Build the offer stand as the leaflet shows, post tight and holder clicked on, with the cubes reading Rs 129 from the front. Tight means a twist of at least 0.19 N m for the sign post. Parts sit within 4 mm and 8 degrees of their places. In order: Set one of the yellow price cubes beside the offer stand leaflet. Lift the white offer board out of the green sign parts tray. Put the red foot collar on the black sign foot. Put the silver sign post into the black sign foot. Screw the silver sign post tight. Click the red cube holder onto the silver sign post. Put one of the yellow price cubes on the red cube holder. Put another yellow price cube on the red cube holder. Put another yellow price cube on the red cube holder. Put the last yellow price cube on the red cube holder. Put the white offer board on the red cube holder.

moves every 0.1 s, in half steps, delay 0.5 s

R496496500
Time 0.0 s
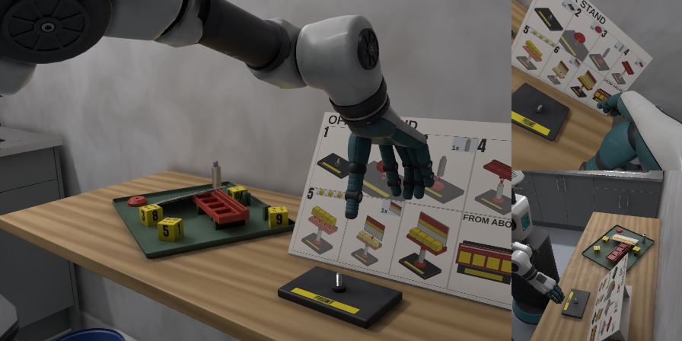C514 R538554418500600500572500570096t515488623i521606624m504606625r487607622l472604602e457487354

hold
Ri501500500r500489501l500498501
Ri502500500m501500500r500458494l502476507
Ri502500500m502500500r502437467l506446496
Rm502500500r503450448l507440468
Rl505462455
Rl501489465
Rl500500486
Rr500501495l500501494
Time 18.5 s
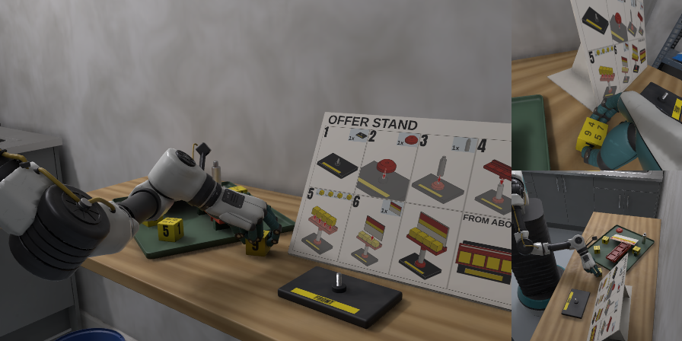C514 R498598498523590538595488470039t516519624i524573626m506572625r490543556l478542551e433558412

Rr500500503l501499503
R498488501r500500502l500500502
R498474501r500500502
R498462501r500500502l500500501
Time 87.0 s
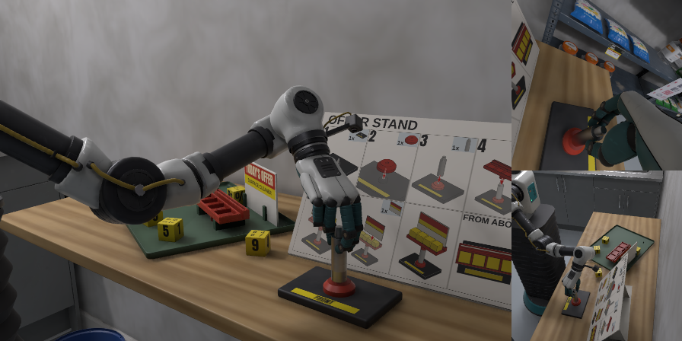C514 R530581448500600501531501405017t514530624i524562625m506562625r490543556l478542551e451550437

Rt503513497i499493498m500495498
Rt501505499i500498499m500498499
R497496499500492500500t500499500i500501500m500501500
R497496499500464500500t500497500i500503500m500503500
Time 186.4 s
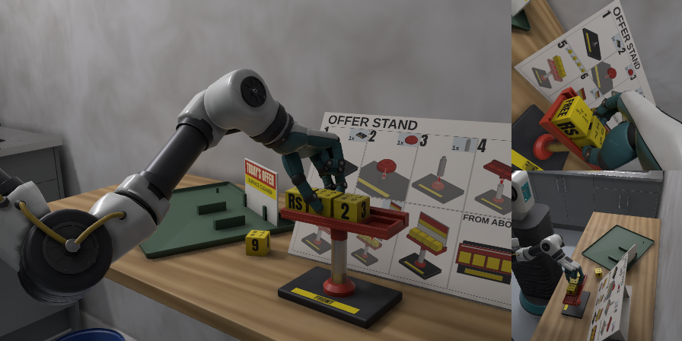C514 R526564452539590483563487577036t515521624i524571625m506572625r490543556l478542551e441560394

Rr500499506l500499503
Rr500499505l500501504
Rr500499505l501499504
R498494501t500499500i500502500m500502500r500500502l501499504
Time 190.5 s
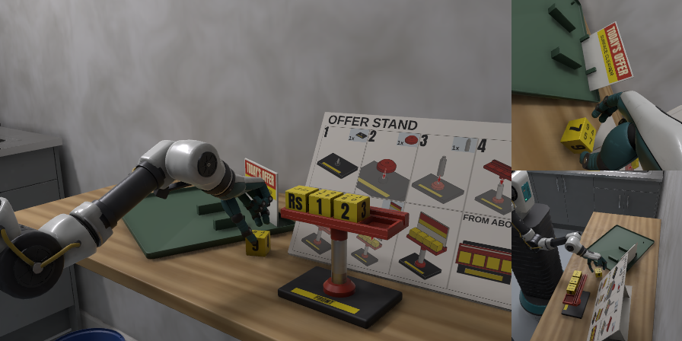C514 R497594499544590502529484594055t515512624i524582625m506582625r490540566l479539560e411575428

R498496501500502500500t500505500i500495500m500495500
hold
Rt500505500i500495500m500495500
Rt500504500i500495500m500495500
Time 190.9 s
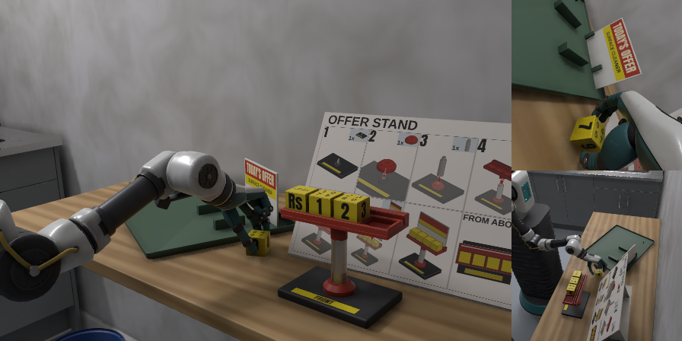C514 R497598499544590502529484594055t515512624i524582625m506582625r490540566l479539560e410575427

R497496499t499504500i500495500m500495500
Rt499504500i500495500m500495500
Rt500504500i500495500m500495500
Rt500499500i500495500m500500499
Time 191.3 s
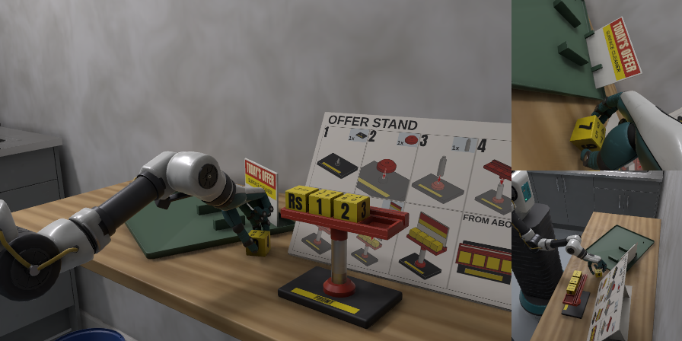C514 R498598499544590501530484594047t515516625i524578625m506578625r490540566l479539560e410575427

Rt500504499i500499499m500498499
Rt501511498i499497499m500496499r500500498l500501498
Rt502517497i499495499m500493499r500500497l500500497
Ri499494499m500493498l501500497
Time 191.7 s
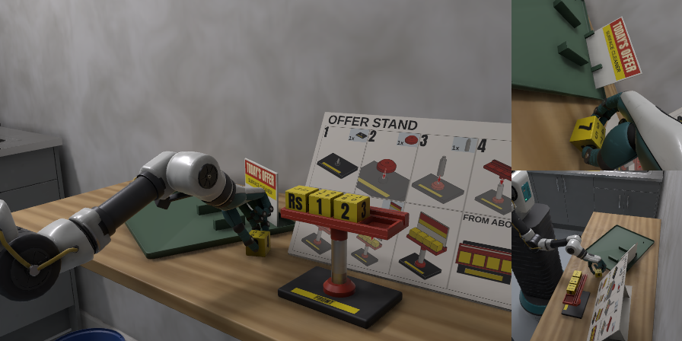C514 R498598499544590501530484594038t515519625i524572626m506573626r490540566l479539560e410575427

Rt501515497i499492499m499492498r500500497l501500498
R497490499r500500497l501501498
R497482499l500500498
R498462501r500500497l500500498
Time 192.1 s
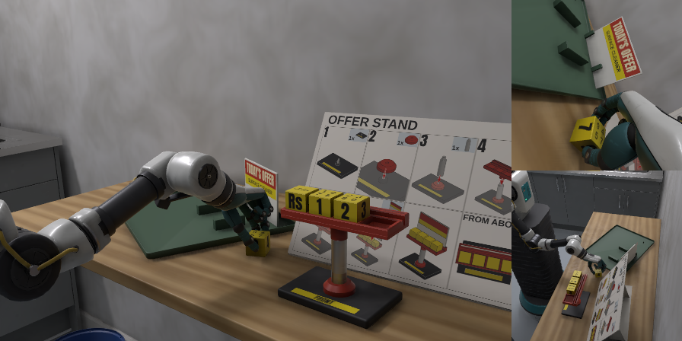C514 R498598499544590501530484594037t515520624i524571625m507572625r490541565l479539558e410575427

R496440502
R498416501r500501497l500501498
R497400499
R497390499
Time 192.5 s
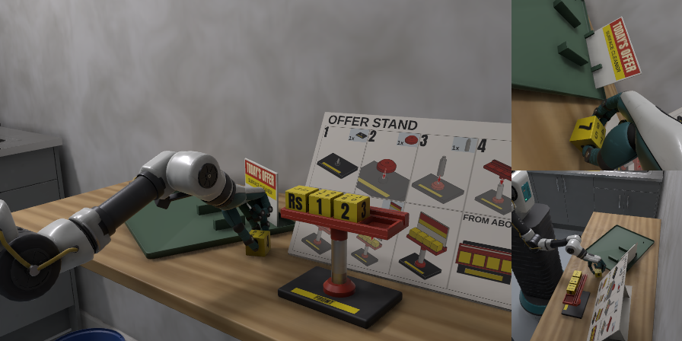C514 R497597499544590501530484594036t515521624i523571626m506572625r490540561l479540555e410575427

R496388502t500515497r499501499l500501499
R499392498
R505396491
R515410475500504500500r500501499l500501499
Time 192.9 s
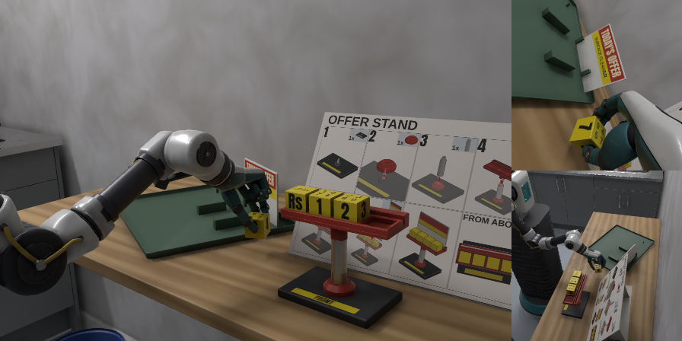C514 R498586499544590501530484594036t515521624i523571626m506572625r491541558l479540553e412574429

R529424455499508498500
R547446431499514498500
R563462410499516498500
R573476398500518500500
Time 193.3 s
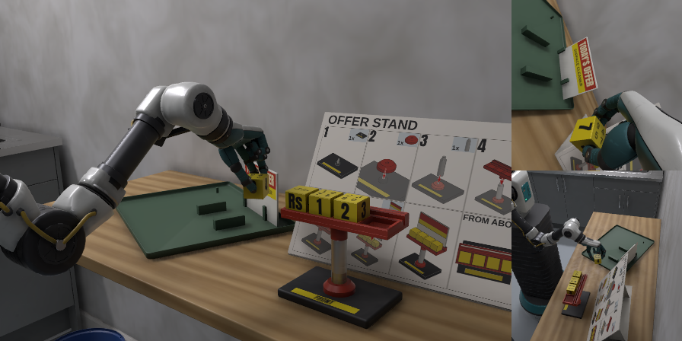C514 R498566498544590501530484594036t515521624i523571626m506572625r490542557l478541552e418569435

R575480393501520497500
R575480393501520497500
R573480394501520497500
R573480394499520498500
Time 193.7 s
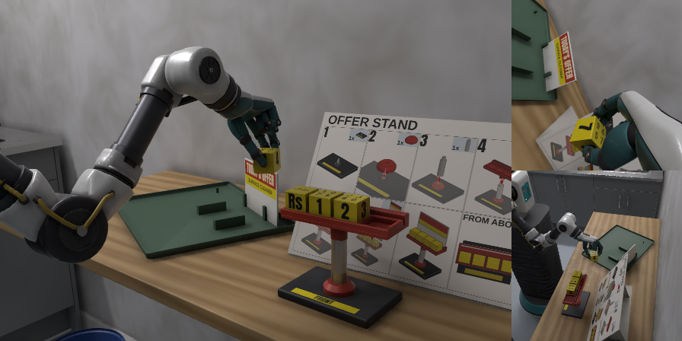C514 R505553489545589499535484592036t515521624i523571626m506572625r490543556l478542551e427564432

R574480396499520498500
R573482397501520497500
R567488404501518497500
R558502417500516496500
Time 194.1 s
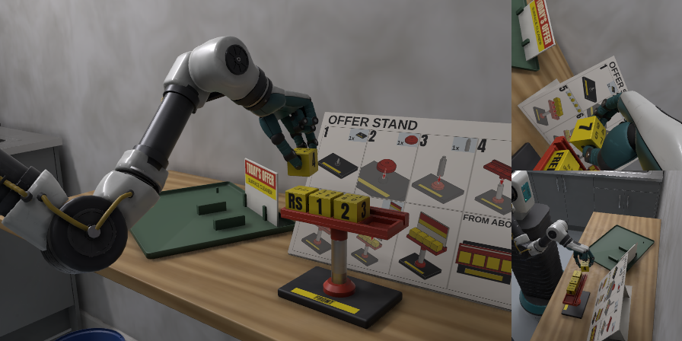C514 R520550468545589493546483587036t515521624i523571626m506572625r490543556l478542551e440560413

R543520437499512498500
R526538461499508498500
R511548481
R500546496
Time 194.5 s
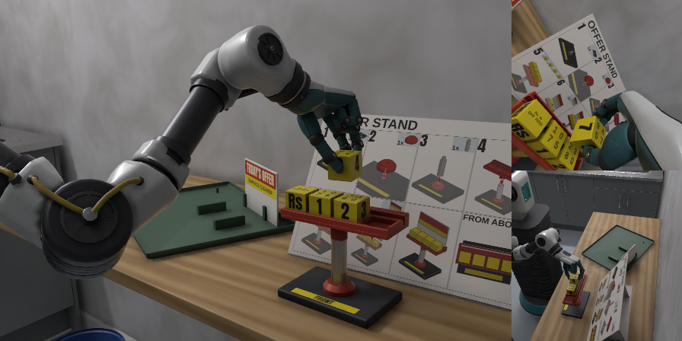C514 R534547448545588487557482580036t515521624i523571626m506572625r490543556l478542551e448551393

R496536502
R496518502
hold
hold
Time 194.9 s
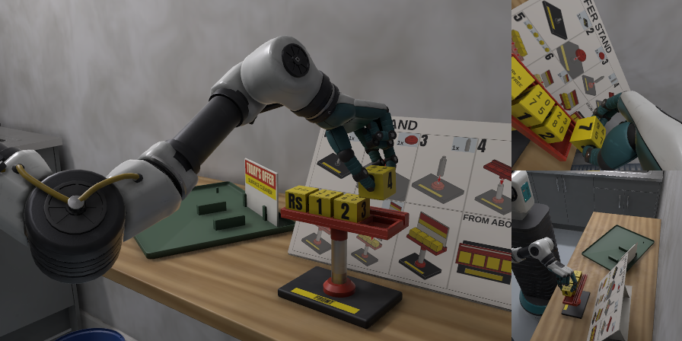C514 R542552437545588484563482576036t515521624i523571626m506572625r490543556l478542551e449546382

hold
hold
hold
hold
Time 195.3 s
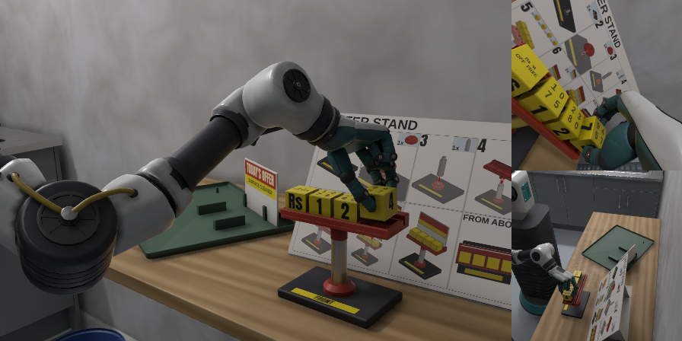C514 R542559437545588484563482576036t515521624i523571626m506572625r490543556l478542551e447549381

R498498501501500502500
R498502501
R500506500502498504500
R500510500
R500510500499500503500
R496510502
R496508502
R496508500
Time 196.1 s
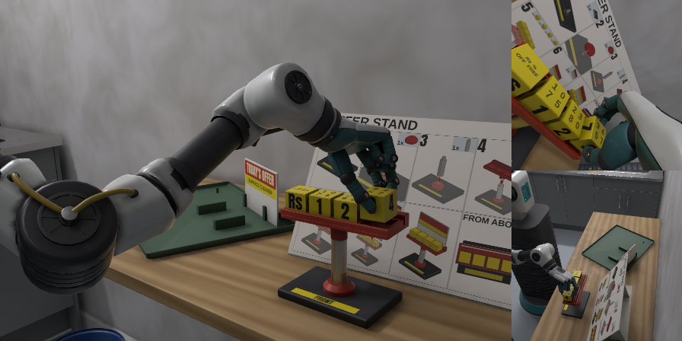C514 R543559437544588484563482576036t515521624i523571626m506572625r490543556l478542551e447549381

R497506499
hold
hold
hold
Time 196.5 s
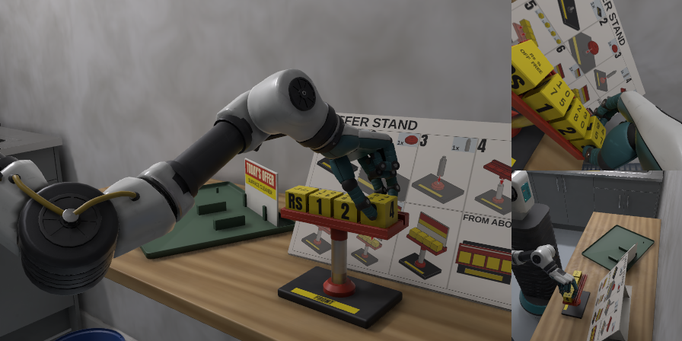C514 R543562437543589484563483576036t515521624i523571626m506572625r490543556l478542551e447549382

Rt500507499i500496499m500496499
Rt500501500i500499500m500499500
Rt500498500i500502500m500502500
Rt500496500i500504500m500504500
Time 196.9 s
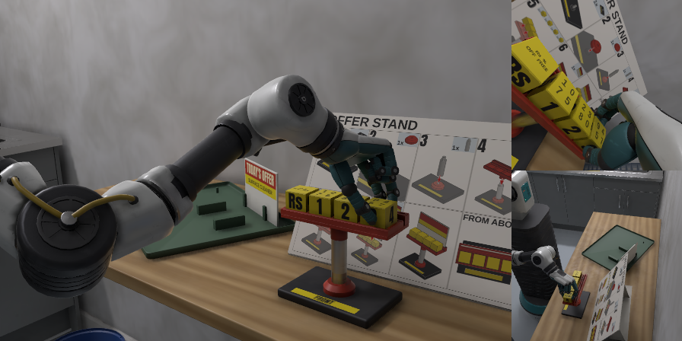C514 R543563437543589484563483576037t514520625i524571626m506572626r490543556l478542551e446550382

Rt500492500i500510500m500509500r500499502l500499501
Rt501494500m500507500r500497503l501498505
Rt501497500i500505500m500504500r500498506l500499503
Rr500499504l501498505
Rr500500503l500499504
R498488501i500499500r500500502
R498474501t500501500r500500502l500500502
R496460502r500500502
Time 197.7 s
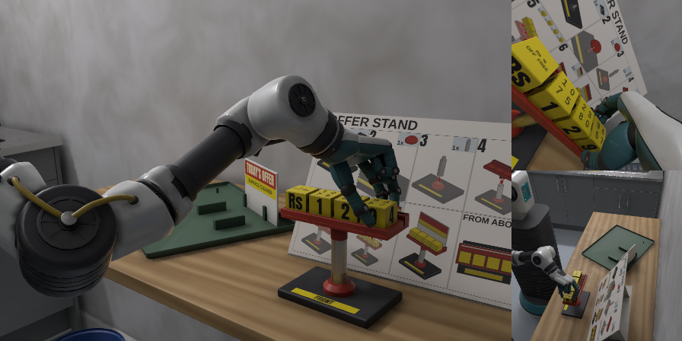C514 R543564437543589484563483576052t514513625i524580626m506580626r490541558l478541552e446550382

R496456500r500500502l501500501
R496466500r500500502
R497480499
hold
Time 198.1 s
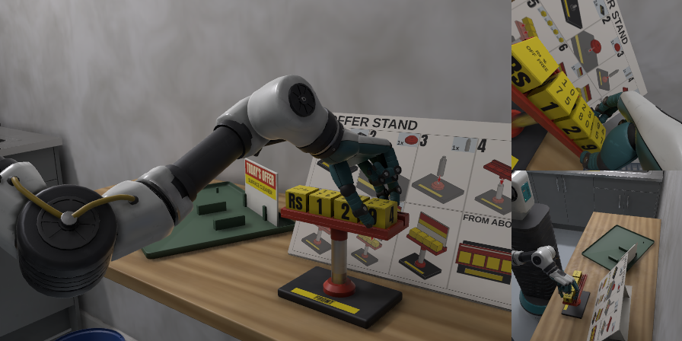C514 R543563437543589484563484576053t515513625i524581626m506581626r490540563l478539558e447550382

hold
hold
R496486502t500506500i500494500m500494500
R495474507t500512500i500488500m500488500
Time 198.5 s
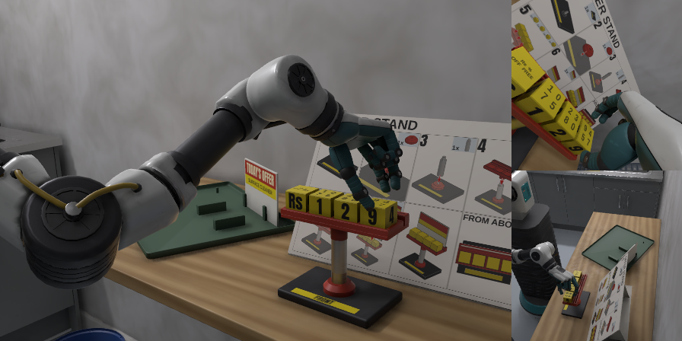C514 R543557437543589484563483576052t515513625i524580626m506581626r490540565l479539559e448548382

R490462520504502503500t500512500i500487500m500487500
R482458542508504507500t500511500i500493500m500492500
R472462571512506512500t500504500i500495500m500494500
R462468598516508515500t500503500
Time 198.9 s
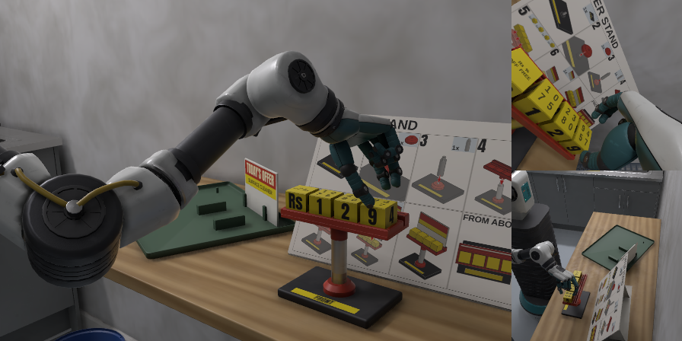C514 R543556437543589484563483576052t515514625i524580626m506581626r490540566l479539559e449547382

R458478616519510517500t500503499i500496499m500497499
R453482624520510519500t500501500i500499500m500499500
R452486627521510521500
R451486625520510519500i500501500
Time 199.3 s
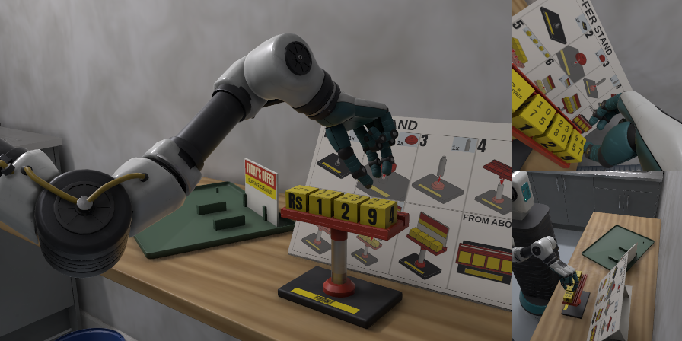C514 R541550442540591486565483574025t515527625i524567626m506567626r490540566l479539559e450547387

R451486625520512519500
R450486628520512519500
R450486628521512521500
R451486625521510521500
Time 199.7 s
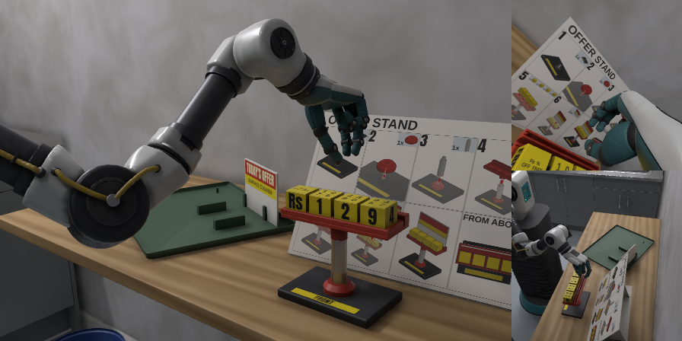C514 R533547464528596496571482568020t515529624i524564626m506564625r490540566l479539559e449550410

R451486625523510520500
R451488625522512518500
R450488628522512518500
R450488628520512519500
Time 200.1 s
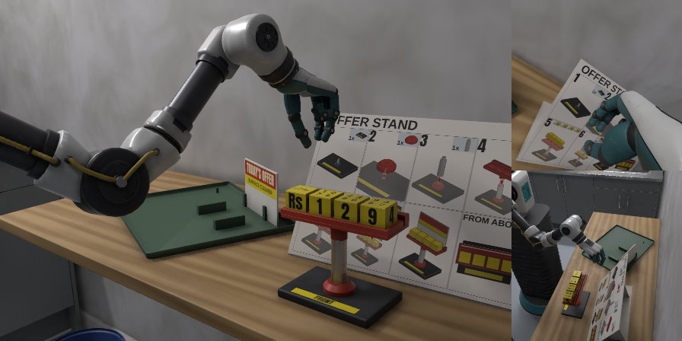C514 R524545489515599508578483560021t515529625i524564625m506564626r490540566l479539559e444548433

R451488625523510520500
R451490621522510518500
R456498612519510517500
R462508596516510515500
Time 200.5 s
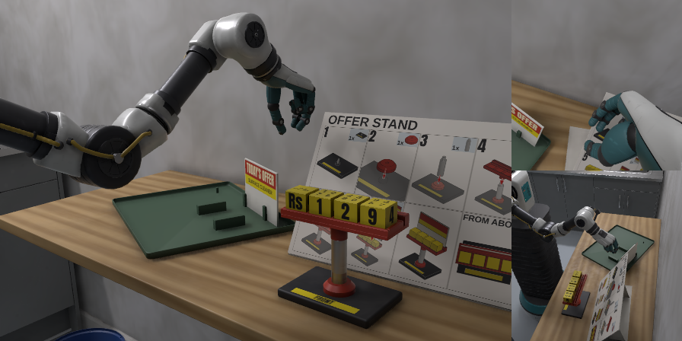C514 R515543513503598521585486552021t515529625i524565625m506564626r490540566l479539559e438542450

R473530568512508512500
R480550543510504506500
R489568519
R494576505
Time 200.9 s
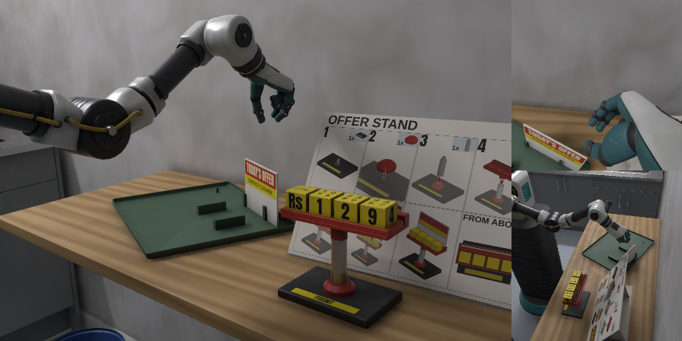C514 R505542538492593535589491544021t515529625i524565625m506564626r490540566l479539559e432533462

R497574499
R497566499
R497546499
R497530499
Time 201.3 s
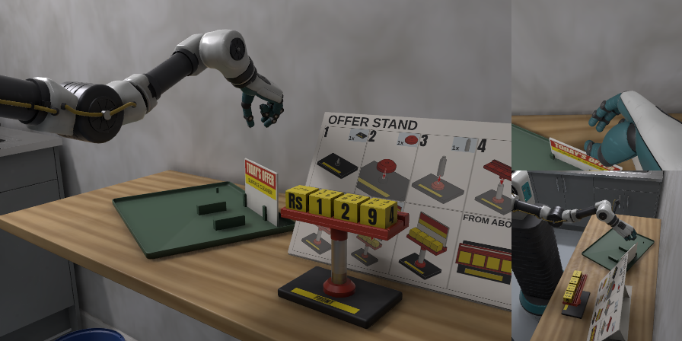C514 R501549551487590542592495540021t515529625i524565625m506564626r490540566l479539559e428527467

hold
R497500499
hold
hold
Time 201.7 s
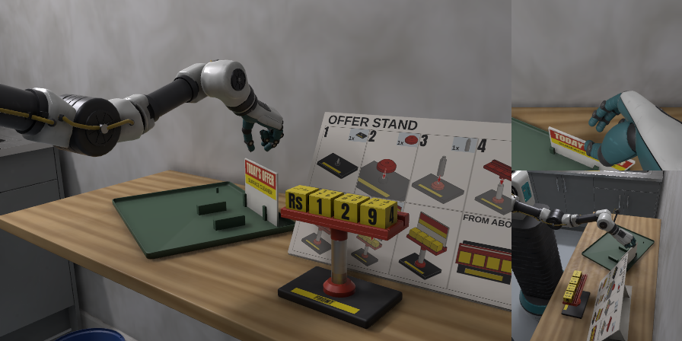C514 R501563552487590542592495540021t515529625i524565625m506564626r490540566l479539559e427532466

hold
R496502500
R496510500501500502500
R496524500499500503500
R497530499
R497534499
R497532499
